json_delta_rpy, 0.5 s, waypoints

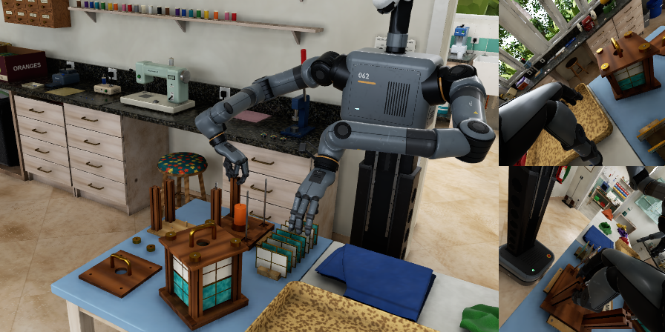R 360 -402 166, -1 0 -100, -4 100 0, 20, tips 17 28 123, 25 65 124, 6 65 124, -14 43 56. L 606 -20 237, 0 0 -100, -100 0 0, 96, tips 17 13 122, 29 -106 123, 6 -107 125, -18 -107 121. Base. Camera 1637 427 824, -79 -48 -37, -53 85 3

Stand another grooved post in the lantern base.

{"right": {"position": {"x": 0.1, "y": -0.1, "z": 0.8}, "grip": 0.28, "thumb": {"thumb_x": 0.2, "thumb_y": -3.2, "thumb_z": 0.2}, "index": {"index_x": 0.1, "index_y": 2.9, "index_z": 0.1}, "middle": {"middle_x": 0.0, "middle_y": 2.8, "middle_z": 0.1}, "ring": {"ring_x": 0.1, "ring_y": 0.0, "ring_z": -0.1}}, "left": {"position": {"x": 0.1, "y": -0.2, "z": 0.0}}}
